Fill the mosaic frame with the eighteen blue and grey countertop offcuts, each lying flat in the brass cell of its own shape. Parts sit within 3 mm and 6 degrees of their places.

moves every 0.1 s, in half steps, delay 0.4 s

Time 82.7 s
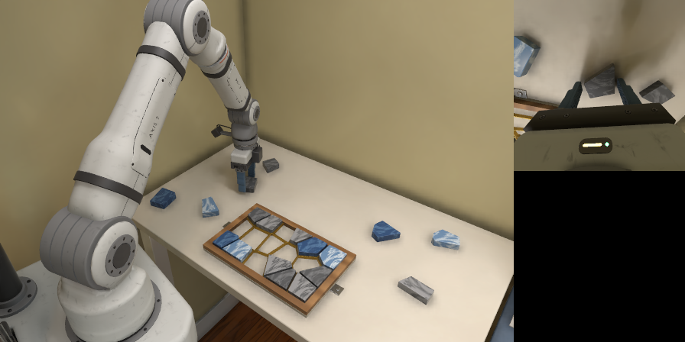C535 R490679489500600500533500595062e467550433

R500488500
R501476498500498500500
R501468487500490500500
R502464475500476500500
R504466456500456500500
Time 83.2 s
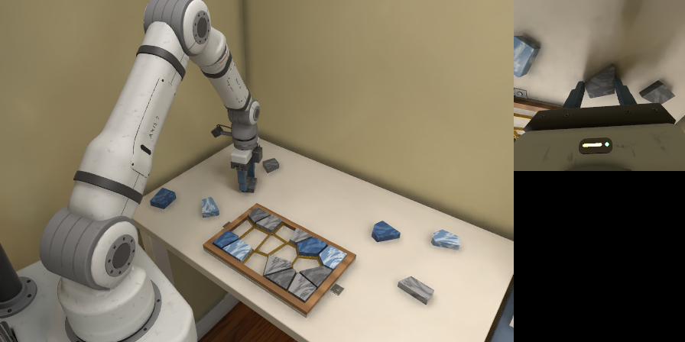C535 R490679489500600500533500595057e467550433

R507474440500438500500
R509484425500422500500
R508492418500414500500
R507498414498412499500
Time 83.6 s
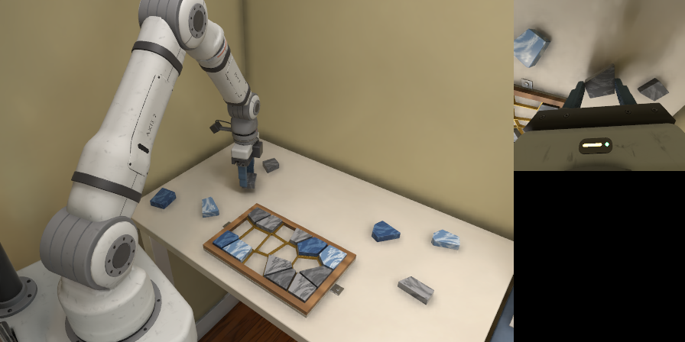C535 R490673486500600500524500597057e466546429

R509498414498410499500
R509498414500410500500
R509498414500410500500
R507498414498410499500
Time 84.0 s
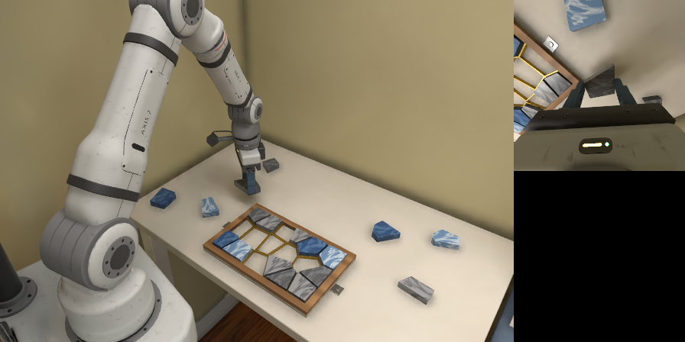C535 R492669471500600501469499595057e467538420

R507500414498410499500
R509500414500408500500
R509498414500408500500
R508498416498410499500
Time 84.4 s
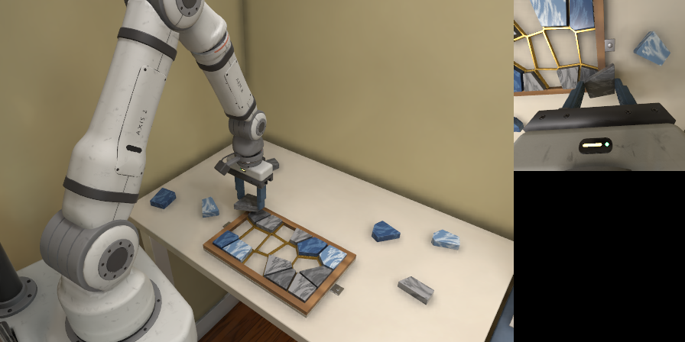C535 R494669452500600501417499555057e468532410

R508502416498412499500
R508506423500418500500
R506508431500428500500
R505508450498446499500
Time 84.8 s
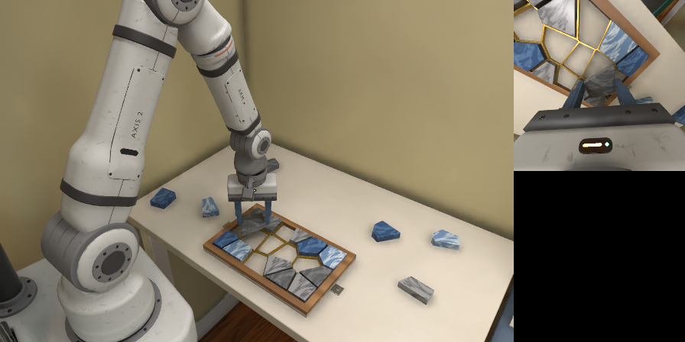C535 R496669433500600501401500490057e470528401

R503506469498466499500
R502502486500482500500
hold
hold
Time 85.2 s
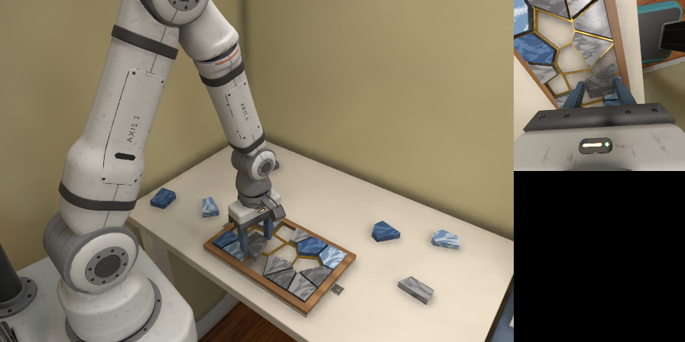C535 R498671415500600501428500431057e473526393

hold
R500506500
R500510500
R500514500
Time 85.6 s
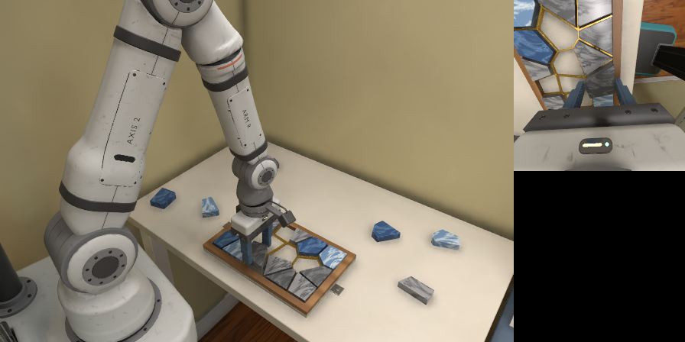C535 R498672412500600500436500423057e474526392

R501516498
R501516498
R500514500
R498510499
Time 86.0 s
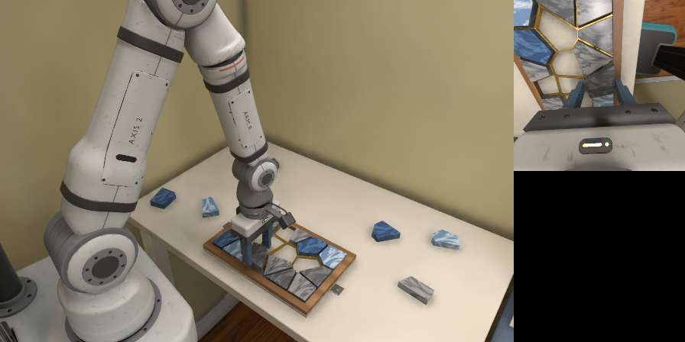C535 R498673412500600500436500423057e475527393

R500506500500498500510
R500502500500498500505
hold
hold
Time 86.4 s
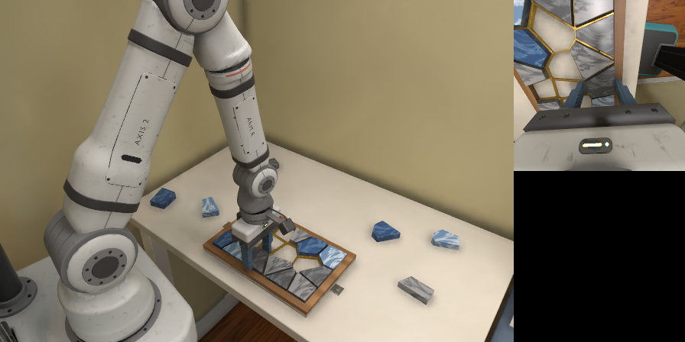C535 R498677412500600500436500423057e478529395

hold
hold
R500498500
R500488500
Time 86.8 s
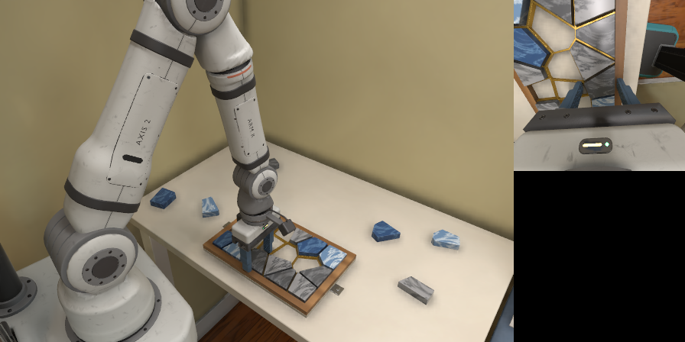C535 R498677412500600500437500423061e479530396

R497478501
R488478508500492500500
R476482520500482500503
R458486541500466500500
R438488556500452500500
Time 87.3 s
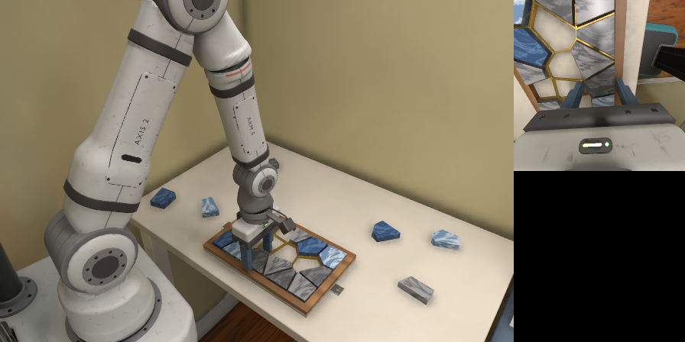C535 R498676412500600500437500423062e478529395

R425492567500442500500
R417496575500436500500
R413500578500434500500
R413502580500432500500
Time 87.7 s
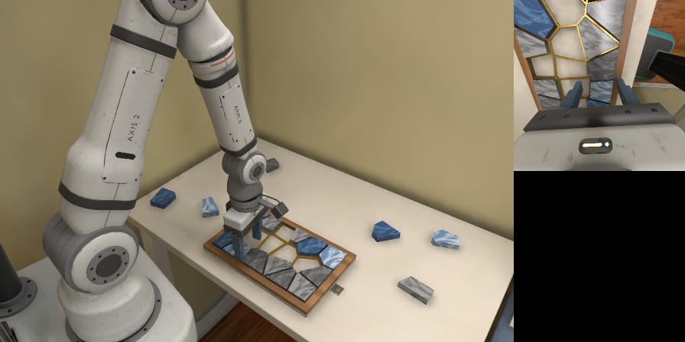C535 R489672420500600500457500410065e469526397

R413500580501432503500
R413500578501432503500
R413500578502432501500
R411500579502432501500
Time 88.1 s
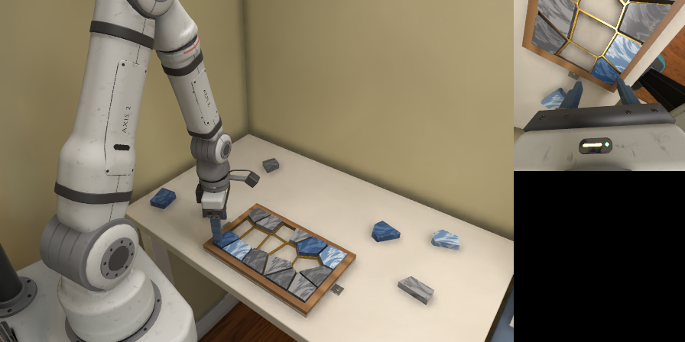C535 R473671434501600499499499400065e460526404

R411502579501434503500
R414504576499434502500
R422508573500438500500
R431510563502446501500
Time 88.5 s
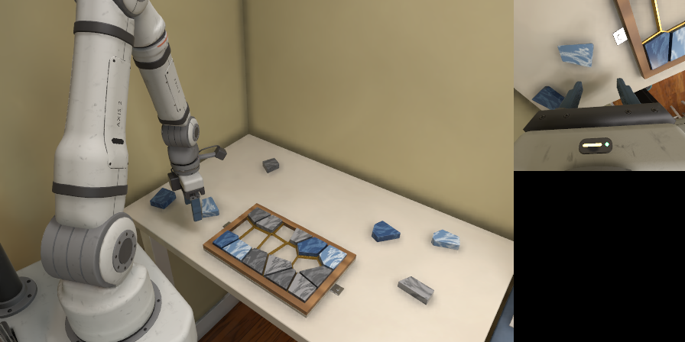C535 R454671451501600500548499412065e448528412

R449510546501460503500
R469508530501476503500
R485506515502488501500
R496502505500496500500
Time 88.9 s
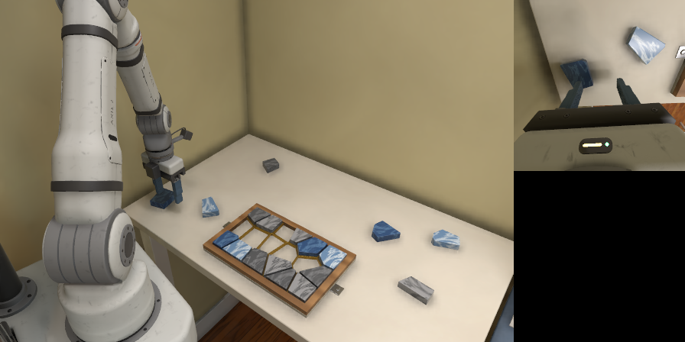C535 R437672467501600500583499444065e437532420

hold
hold
hold
hold
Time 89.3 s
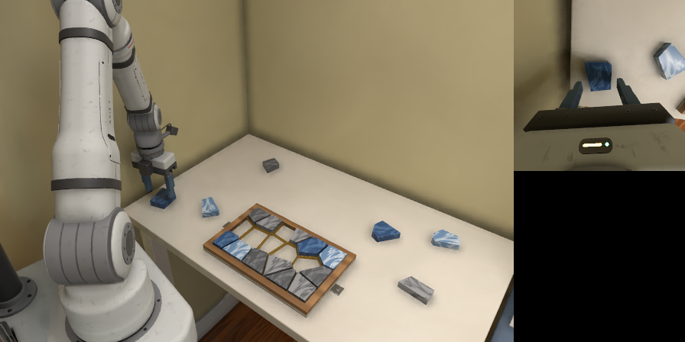C535 R430674472501600500591500459065e433536425

R500508500
R500516500
R500520500
R500518500
R501514498
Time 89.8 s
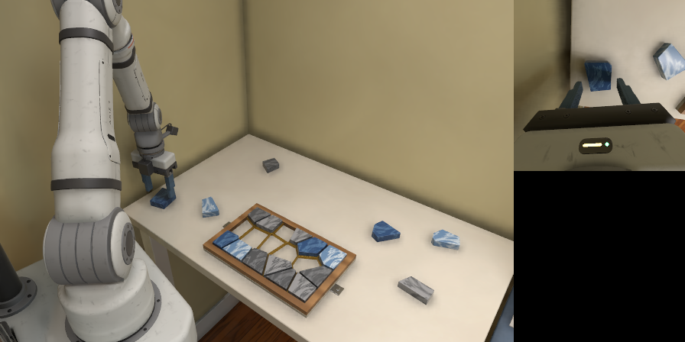C535 R431674472500600500591500459065e433536425

R500508500
R500504500
R500502500502500501460
R500500500500500500460
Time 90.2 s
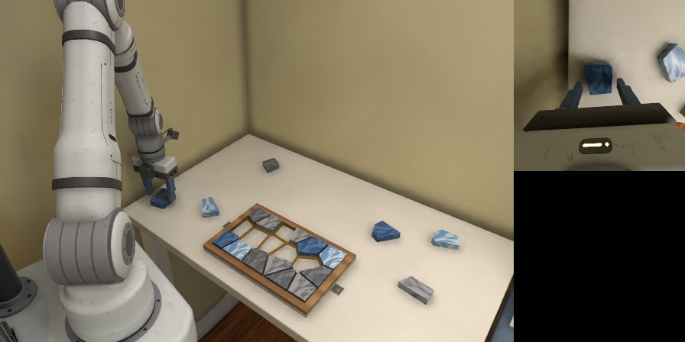C535 R431678472500600500591500459065e433538428

R500500500500500500460
R500500500500500500460
R500500500500500500490
R500500500500500500490
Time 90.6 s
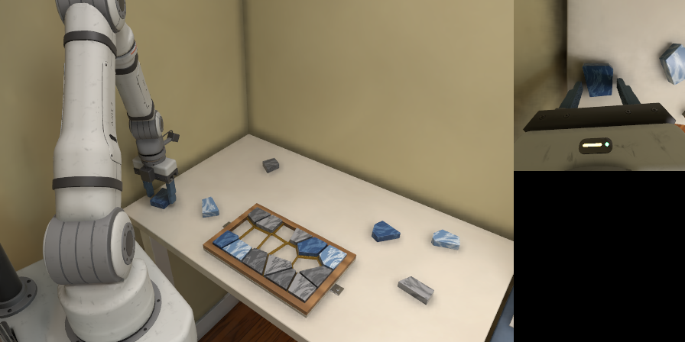C535 R431679472500600500591500459064e433539429

R500498500500500500490
R500490500
R501478498500502500500
R507466494500510500500
R516462489500524500500
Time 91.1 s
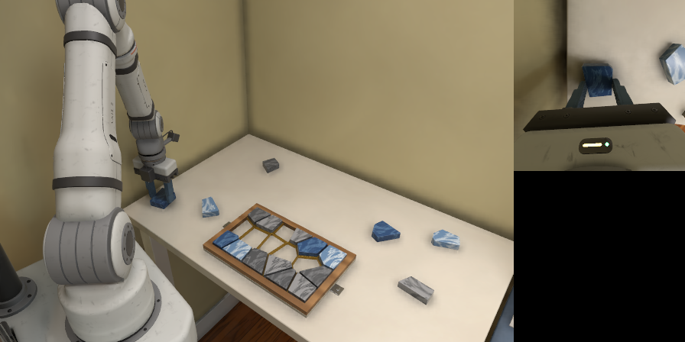C535 R431679472500600500591500459049e433539429

R530466482500544500500
R542474475500560500500
R553484469500574500500
R558494467500584500500
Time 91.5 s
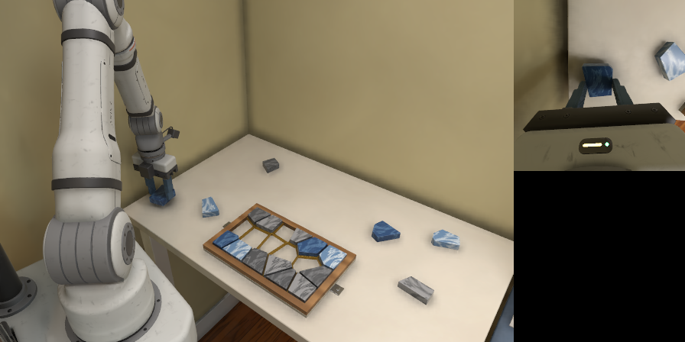C535 R432674471500600500589500454049e434535424

R559498465500586500500
R559498465500586500500
R559498465500586500500
R559500465498586499500
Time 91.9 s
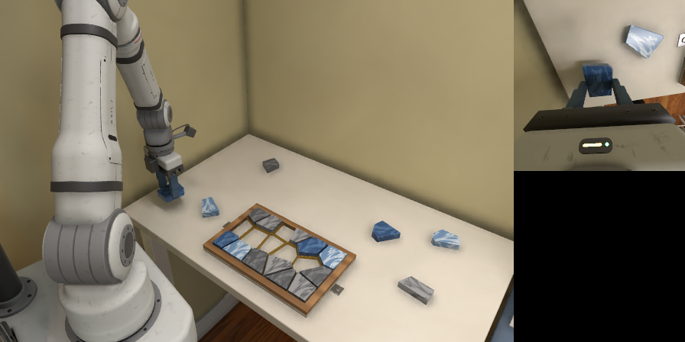C535 R441669466500600500556500417049e440531418

R559500465498586499500
R559498465498586499500
R559498465501586498500
R559498465501586498500
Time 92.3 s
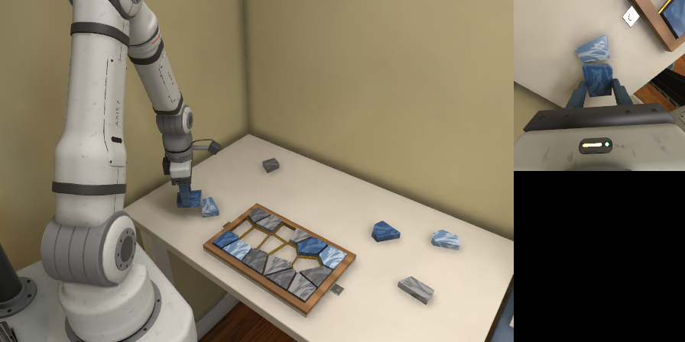C535 R453669459499600501502501400049e446529415

R559498465498588499500
R559500465498588499500
R559500465500586500500
R559498465500586500500
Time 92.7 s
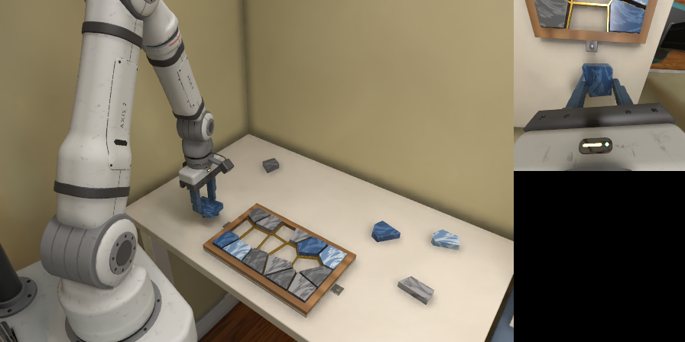C535 R466669451500600500441500419049e453528411

R559500465500586500500
R559502465498584499500
R554504467498578499500
R545508472500570500500
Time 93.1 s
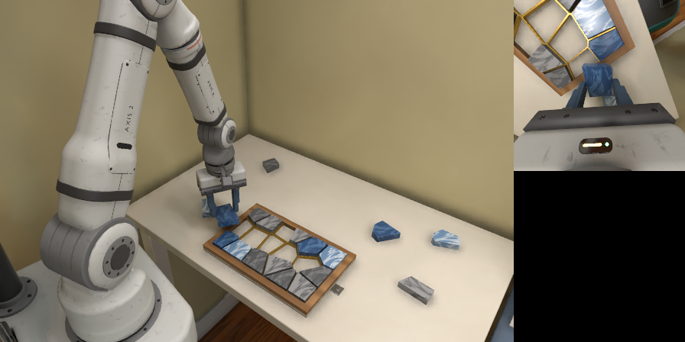C535 R479669444500600500404500473049e460528407

R533508480501552498500
R521506487499532497500
R510502493500514500500
R503500499500504500500
